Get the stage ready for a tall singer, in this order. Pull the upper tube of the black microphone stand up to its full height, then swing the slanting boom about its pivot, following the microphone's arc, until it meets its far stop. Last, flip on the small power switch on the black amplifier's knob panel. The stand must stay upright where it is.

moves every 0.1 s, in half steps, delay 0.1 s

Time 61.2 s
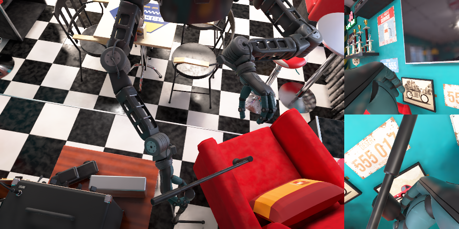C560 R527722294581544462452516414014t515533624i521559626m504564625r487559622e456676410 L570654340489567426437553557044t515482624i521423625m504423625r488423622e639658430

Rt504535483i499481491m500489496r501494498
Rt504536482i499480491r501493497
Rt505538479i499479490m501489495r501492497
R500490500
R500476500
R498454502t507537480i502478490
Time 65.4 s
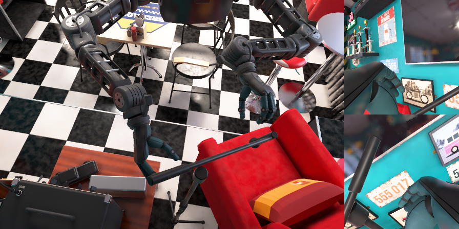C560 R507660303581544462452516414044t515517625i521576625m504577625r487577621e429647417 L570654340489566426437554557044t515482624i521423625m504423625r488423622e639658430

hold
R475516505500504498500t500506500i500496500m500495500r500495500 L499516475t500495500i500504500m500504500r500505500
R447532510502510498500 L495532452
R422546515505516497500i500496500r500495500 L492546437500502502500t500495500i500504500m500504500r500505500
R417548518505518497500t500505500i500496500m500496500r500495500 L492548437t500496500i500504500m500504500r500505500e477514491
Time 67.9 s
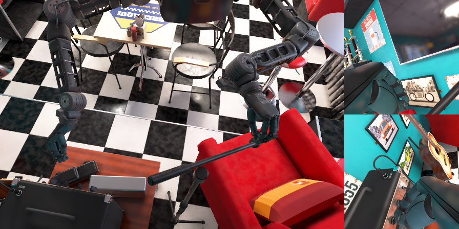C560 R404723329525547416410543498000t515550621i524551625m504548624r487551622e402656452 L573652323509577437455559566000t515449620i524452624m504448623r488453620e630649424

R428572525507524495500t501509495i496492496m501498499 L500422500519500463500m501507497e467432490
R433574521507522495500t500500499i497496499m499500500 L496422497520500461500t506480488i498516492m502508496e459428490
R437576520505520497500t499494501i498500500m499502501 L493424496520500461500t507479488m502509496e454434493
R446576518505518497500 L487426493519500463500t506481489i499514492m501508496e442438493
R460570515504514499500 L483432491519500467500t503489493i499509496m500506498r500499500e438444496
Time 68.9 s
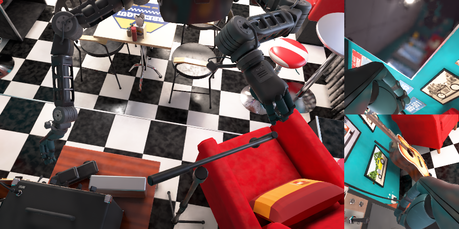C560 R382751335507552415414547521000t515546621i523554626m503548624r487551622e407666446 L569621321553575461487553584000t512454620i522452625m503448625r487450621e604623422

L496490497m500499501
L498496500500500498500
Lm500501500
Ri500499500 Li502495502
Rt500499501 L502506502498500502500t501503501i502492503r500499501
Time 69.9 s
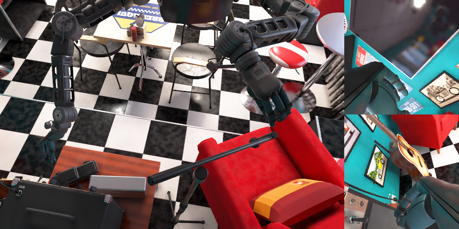C560 R382751335507552415414547521000t514544622i522553625m503550625r487551622e407666446 L571632329542574448480564575039t513481623i524426628m504429626r487427622e621632423

L517570548467500534500t501504500i498494498
Rt500501500 L517566548469500535500i499498499r500497500
Rt500501500i499498499 L515562546468502537500t501500501i499499499
L516562542467502534500t501499501i499501499
L515562540467502534500t501499501e542558525
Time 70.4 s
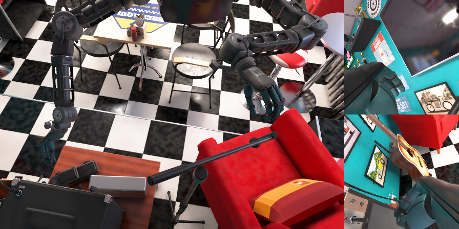C560 R382751335507552415414547521000t514544622i522552626m504550626r487551622e407666446 L574646339521566428461573556049t514486624i522421626m504421626r487421622e636645427

L513562537469502533500
L514560533469502531500
L513556527474500528500
L510548520480500520500
L506528511489500512500
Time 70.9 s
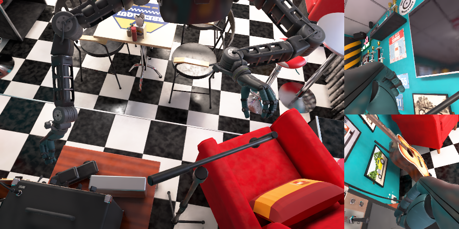C560 R382751335507552415414547521000t514544622i522553626m504550626r487551622e406666446 L577661348504548412441572537048t515485624i521422625m504421626r487421622e645660434

hold
L500500498500500500500
hold
Ri500497499 L499502496t500495500i500505500m500506500r500505500
L501514474e493496495
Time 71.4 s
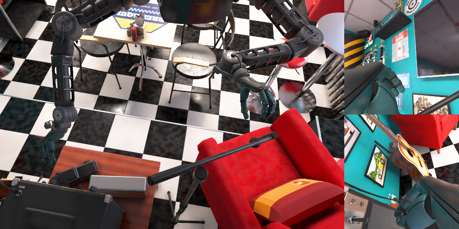C560 R382751335507552415414547521000t514544622i522553626m504550626r487551622e406666446 L577663348502545411439571535048t515485624i521422625m504422626r487421622e646664435

L502528447t500495500m500506500r500505500e485502491
L504536429t500496500i500505500m500506500r500505500e476508487
L502538427t500496500m500506500r500505500e474512487
L503534433t500496500i500504500m500506500r500505500e474508487
L503528445t500495500i500504500m500506500r500505500e476504487
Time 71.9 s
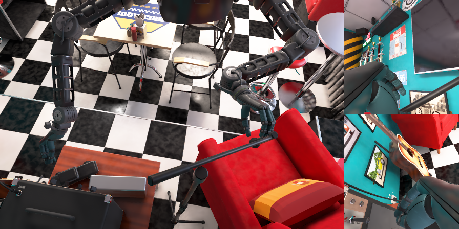C560 R382751335507552415414547521000t514544622i522552626m504550626r487551622e407666446 L578671333503545411439571535031t515477625i521430625m504432626r487430622e641665432

L502520460t500495500i500504500m500506500r500505500e482502490
Rt500501500 L501512474t500495500i500504500m500506500r500505500e489506496
L500506488t500495500i500504500m500506500r500506500e494504499
Lt500495500i500504500m500506500r500506500
Lt500495500i500505500m500506500r500506500
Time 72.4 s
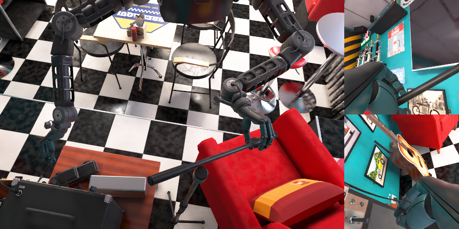C560 R382751335507552415414547521000t514544623i522552626m504550626r487551622e407666446 L578675325502545411439571535015t515470625i521437625m504442626r487439622e636666430

Lt500495500i500505500m500506499r500506500
L500500500t500495500i500505500m500506499r500506500
Lt500495500i500505500r500506500
Lt500494500i500505500m500502500r500505500
Lt500494500i500505500
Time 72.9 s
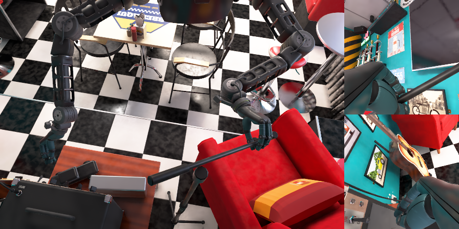C560 R382751335507552415414547521000t514544623i522552626m504550626r487551622e407666446 L578675325502545411439571535001t515463625i521444625m504449625r487447622e636666430

Lt500498500i500505500
Lt501490496i500504498m500502499r500504500
R500500500 Lt503475489i499513494m500506497
L504492501501500496500t505462479i498520489m501510494
L507480504504500493500t505463478i498520489m501510495
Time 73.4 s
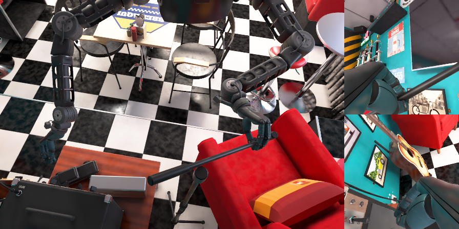C560 R382751336507552415414547521000t514544623i522552626m504550626r487551622e407666446 L578675325502546411439571535000t515458624i522448625m504452624r487452622e636666430

L515460507507500487500i498521489r501502499
L520442510510500480500m500508496r502507496
L524424511514500472500e528444503
L524408511517500467500e526434503
L520398510517500465500m502505496r501504498e524428505
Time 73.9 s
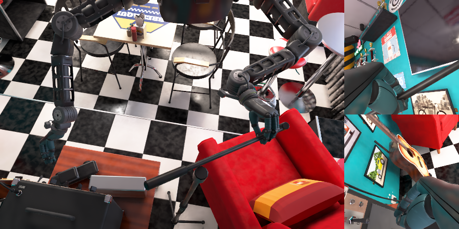C560 R382751336507552415414547521000t514544623i522552626m504550626r487551622e407666446 L583662328513553416455578543000t515457623i520448624m503456622r488454621e642656431

L515398507517500465500e514432503
L507398504519500463500m501506496e502432500
L500398498519500463500r501503498e491428496
L495400495517500465500e483428495
L487402493517500465500r500502499
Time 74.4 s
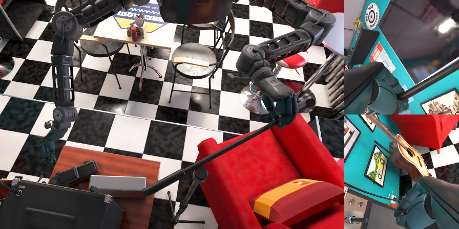C560 R382751336507552415414547521000t514544623i522552626m504550626r487551622e406666446 L585638329532559426482580557000t517457623i521449624m507456622r489455620e642638431

L482406490519500465500m498506497r500501499
L478412488519500467500
L476424487514500472500r500502499
L478438488511500476500t503464479r500501500e460454494
L483454491509500483500e468464496
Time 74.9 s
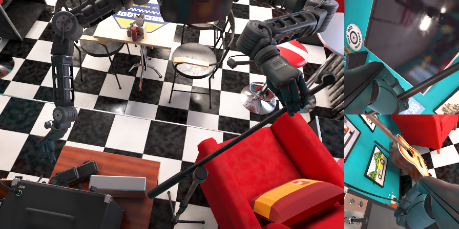C560 R382751336507552415414547521000t514544623i522552626m504550626r487551622e407666446 L581619327547559434503574568000t517457623i521449624m507456623r488454620e634627428

L489468494506498489500r501502499e476476497
L494480497
Rt500502500 L498482498498500498500t504463478r501503498
hold
hold
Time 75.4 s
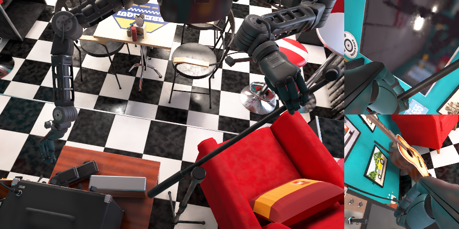C560 R382751336507552415414547521000t514544623i522552626m504550626r487551622e407666446 L579616326552558437508570571000t517458623i521449624m507456623r489454620e629622428

R498504477t500501500 L502490500t502471485i499515493m498504497r500502499
R498510457i499497499 L504494501497500504500t500490496i500505498m499502499r500501500
R499512443 Lt500501500i500499500m501499500r500499500
R495510442 Lt500503500i500497500m502496501r500497500
R494506450 Lt499503500i500495500m502494501r500495500
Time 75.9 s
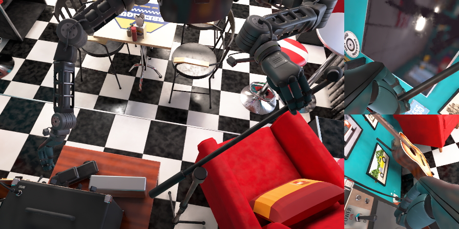C560 R381753328508552415414547521000t514544623i522553626m504550626r487551622e411669440 L580615325551557436507572569000t519462624i521448624m506455623r488453621e630623428

R496502458 Lt497514499i500483501m503479502r500478501
R496500471 Lt497522498m501470501r500470501
R496494479 L495504503t497524498i500482501m499479502r500478500
R498484489i500497499 L492496509t498511500m497488501r499489500
R498474498 L484486521t499500501m497496501
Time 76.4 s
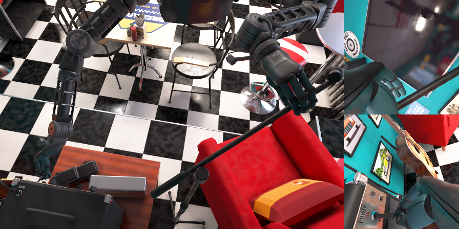C560 R381752319508552415415547521000t514544623i522553626m504550626r487551622e420674431 L579614326551557436507571570047t515488623i521426626m507426625r488424621e629622428

R498468502 L472474539m497498500
R498466502 L463468554e491474506
R498468498 L457470565t501498500e489472506
R498474498 L458476567e489476506
Rt502507497i499494498m500497498 L466486557
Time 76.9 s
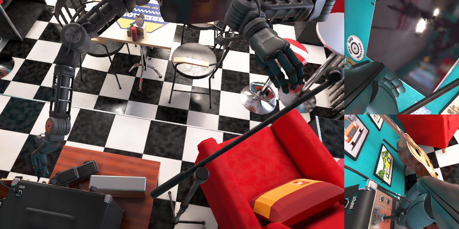C560 R381745319508552415414547521000t513544623i522552626m504551626r487551622e416670433 L570608339551557436507571570044t515483624i521424626m504424625r487423622e628617429

R500496500t500501499i499497499m500498499 L480492541
L490498520
hold
Ri500498499
L500500500
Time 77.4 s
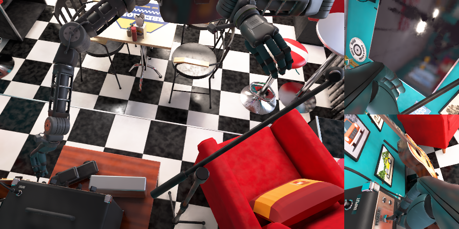C560 R380744319508552415414547521000t513544623i521552626m503550626r487551622e415669434 L566606346551557436507571570044t515483624i521424626m504424625r487423622e627615429

R502500502t500501500m500499499
R504500519t500494501i500504500m500506500r500506501
R506498542t500482502i500513501m500518502r500512501
R509496569t500474501i500524501m499526502r500523501
R512494582i500519500m501517499r501517500
R514490584i500512499m501510498r501510499
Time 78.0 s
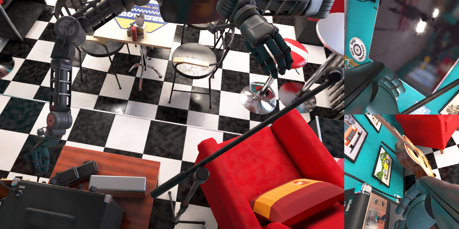C560 R382743329507552415414547521030t513525624i522569627m503571627r487568623e406664445 L566606346551558436507571570044t515483624i521424626m504424625r487423622e627615429

R513488578t501496500r500506499
R510488561
R508490544
R506494524t501500500i499500500
hold
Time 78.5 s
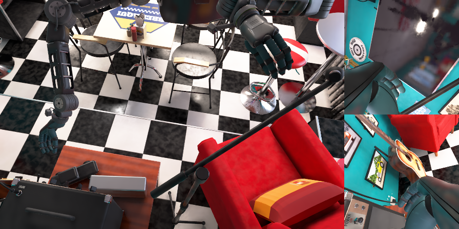C560 R384741346507552415414547521044t514517624i522576625m504576625r487577622e400657457 L566606346551558436507571570044t515483624i521424626m504424625r487423622e627615429

hold
hold
hold
hold
hold
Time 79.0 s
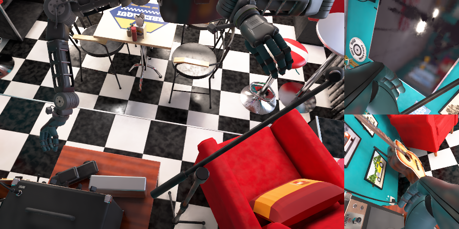C560 R385741346507552415414547521043t515517624i521576625m504576625r487577622e400657457 L566606346551558436507571570044t515483624i521424626m504424625r487423622e627615429

hold
hold
hold
hold
hold
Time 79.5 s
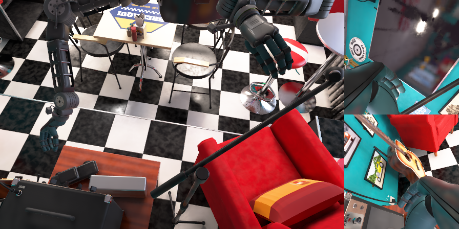C560 R385741346507552415414547521043t515517624i521576625m504576625r487577622e400657457 L566606346551558436507571570044t515483624i521424626m504424625r487423622e627615429

done
